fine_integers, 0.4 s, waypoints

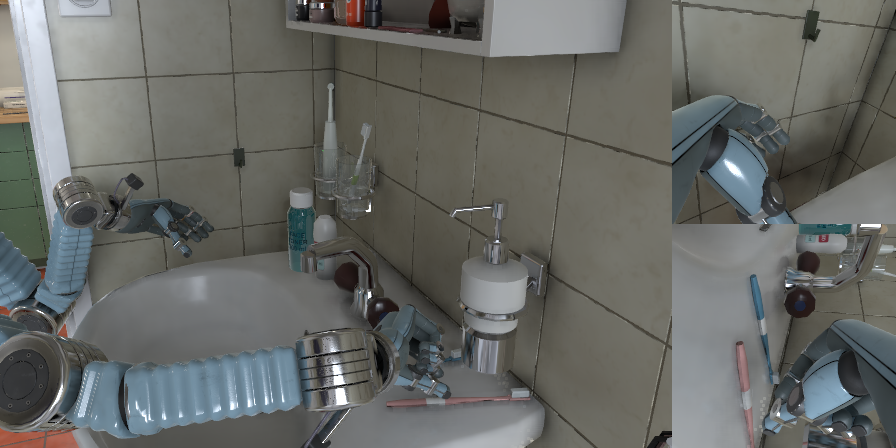R 769 -418 170, 75 -23 -62, 29 96 0, 1, tips 17 71 128, 16 109 127, 6 68 82, -9 63 72, -20 61 62. L 554 157 175, 64 -34 -69, -41 -91 6, 108, tips 16 -23 126, 25 -155 127, 7 -155 127, -11 -156 122, -28 -156 103. Camera 426 -985 616, 33 88 -35, 94 -35 0
76859,-41753,16996,3342,22135,-1595,81,1741,7109,12813,1628,10859,12739,636,6821,8188,-931,6320,7169,-2037,6052,6246,55417,15688,17488,26433,-5388,11169,10800,1610,-2283,12634,2489,-15525,12731,652,-15510,12730,-1137,-15582,12246,-2796,-15573,10311

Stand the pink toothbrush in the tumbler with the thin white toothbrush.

77098,-41805,16738,3338,22135,-1594,205,1576,7084,12855,1626,10821,12697,663,6881,8163,-1019,6335,7128,-1998,6082,6237,55422,15706,17482,26433,-5387,11171,10800,1608,-2284,12634,2492,-15526,12730,654,-15508,12731,-1137,-15582,12246,-2798,-15571,10312
